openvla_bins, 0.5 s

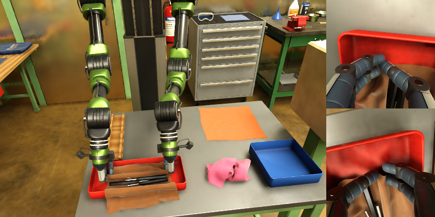R -209 250 895, 4 78 63, 1 -63 78, 7, tips 0 -12 144, 12 11 145, -12 14 146. L 25 229 913, 3 78 62, 8 62 -78, 0, tips 0 6 146, 12 -2 146, -12 -5 148. Base. Camera 1560, -4 -84 -54

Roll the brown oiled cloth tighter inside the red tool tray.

128 128 128 128 128 128 8 128 128 128 128 128 128 128 128 128 128 128 128 128 128 128 0 128 128 128 128 128 128 128 128 128 128 128 128
